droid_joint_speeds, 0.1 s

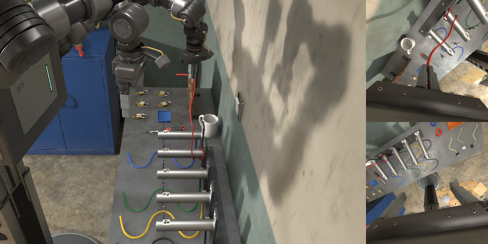R joints 140 7 -104 92 -82 50 172, 453 -64 621, 0 0 -100, 0 -100 0, 110. L joints 123 48 -136 83 -72 23 -110, 544 496 385, 0 0 -100, -76 -65 0, 4. Torso joints 925. Camera 677 -771 1133, -10 78 -62, 98 17 5

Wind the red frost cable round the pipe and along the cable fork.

[0.01, -0.02, 0.00, -0.02, -0.01, 0.01, 0.00, 0.00, -0.30, 0.57, 0.33, 0.07, -0.14, -0.41, -0.60, 1.00, -0.003]
